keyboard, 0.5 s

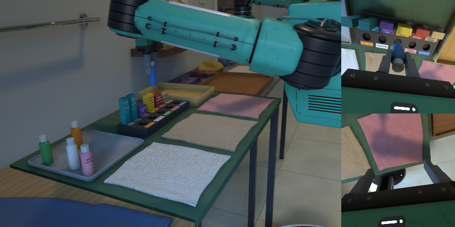R 270 185 1269, 0 100 0, 57 0 82, 110. L -82 231 1141, 0 100 0, 48 0 88, 28. Base. Camera 1173, -2 33 94, 100 6 0

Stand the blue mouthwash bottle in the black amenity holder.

L> d59 f2 w73 x4
